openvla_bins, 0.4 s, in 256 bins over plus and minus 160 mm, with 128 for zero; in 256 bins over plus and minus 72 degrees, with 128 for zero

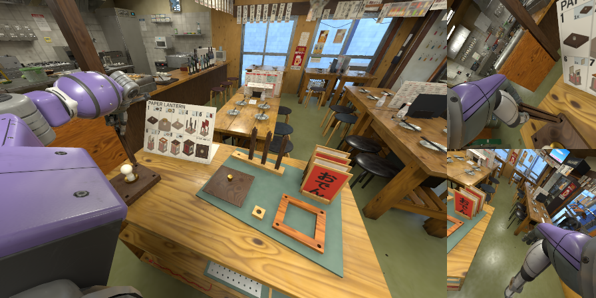R 504 189 82, 0 80 61, 65 -46 61, 96, tips 15 -12 123, 21 106 124, 4 106 125, -13 107 122. L -440 -73 633, -15 90 41, 84 33 -42, 6, tips 16 -32 124, 16 -61 125, 7 -46 62, -10 -43 56. Base. Head 40 37. Camera 555, 0 -80 -60

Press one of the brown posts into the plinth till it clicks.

128 128 128 128 128 128 255 128 128 128 128 128 128 128 128 128 128 128 128 128 129 130 128 128 128 0 128 128 128 128 128 128 128 128 128 128 128 128 128 128 128 128 128
